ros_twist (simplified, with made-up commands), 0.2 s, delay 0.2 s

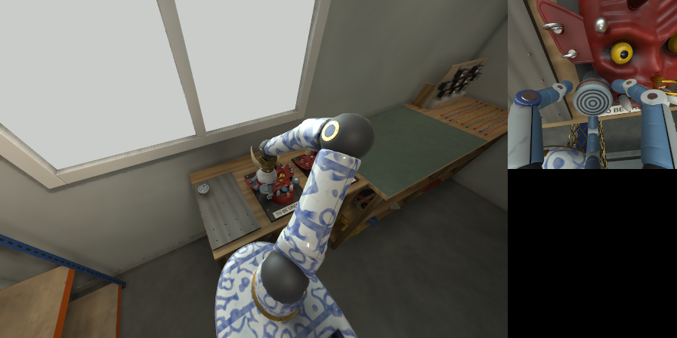R 415 -181 949, 0 0 -100, -69 -72 0, 67, tips 0 -42 147, 37 20 147, -35 22 147. Base. Camera 10 112 1611, 60 -34 -72, -49 -87 0

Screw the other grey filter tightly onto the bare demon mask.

twist: {linear: {x: 0.002, y: 0.004, z: 0.034}, angular: {x: 0.00, y: 0.00, z: 0.02}}
gripper: {position: 0.068}
thumb: {thumb_x: 0.000, thumb_y: 0.000, thumb_z: 0.000}
index: {index_x: 0.000, index_y: 0.000, index_z: 0.000}
middle: {middle_x: 0.000, middle_y: 0.000, middle_z: 0.000}
cmd_vel: {linear: {x: 0.000, y: 0.000}, angular: {z: 0.00}}
